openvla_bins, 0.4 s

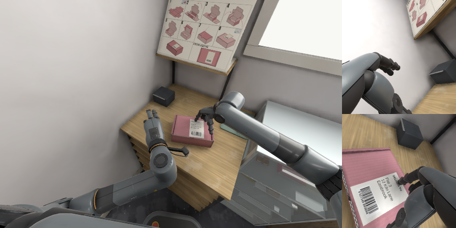R 176 59 676, 0 80 60, -42 -55 72, 70, tips 16 -12 122, 29 105 124, 6 44 75, -13 41 67. L -75 49 569, -22 -1 97, 24 97 7, 96, tips 17 13 122, 29 -106 123, 6 -107 125, -13 -40 67. Base. Camera 1376, 0 -68 -73

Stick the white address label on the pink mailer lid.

111 134 122 128 128 128 187 128 128 128 128 129 127 128 128 128 128 128 128 128 128 128 128 128 128 255 128 128 128 128 128 128 128 128 128 128 128 128 128 128 128
